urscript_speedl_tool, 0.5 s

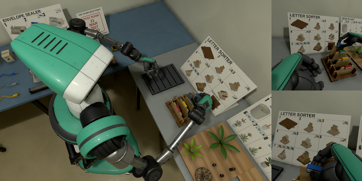R 354 905 458, -6 78 62, 91 -21 35, 9, tips 16 33 124, 24 57 126, 6 56 125, -10 43 56, -22 42 51. L 92 865 587, 28 71 -65, -92 -1 -40, 17, tips 15 -31 125, 23 -63 125, 7 -63 126, -10 -40 66, -21 -39 59. Base. Camera 1058, -1 87 49, 100 2 0

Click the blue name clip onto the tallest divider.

speedl(in_tool([-0.026, -0.010, 0.035, 0.00, 0.00, 0.00]), a=5) # right
rq_move(255) # right
set_thumb([0.004, 0.041, -0.023]) # right
set_index([-0.005, -0.026, -0.012]) # right
set_middle([-0.002, -0.022, -0.012]) # right
set_ring([0.000, 0.000, 0.000]) # right
set_little([0.000, 0.002, -0.002]) # right
speedl(in_tool([0.000, 0.000, 0.000, 0.00, 0.00, 0.00]), a=5) # left
rq_move(211) # left
set_thumb([0.000, 0.000, 0.000]) # left
set_index([0.000, 0.000, 0.000]) # left
set_middle([0.000, 0.000, 0.000]) # left
set_ring([0.000, 0.000, 0.000]) # left
set_little([0.000, 0.000, 0.000]) # left
set_base([0.000, 0.000, 0.000])
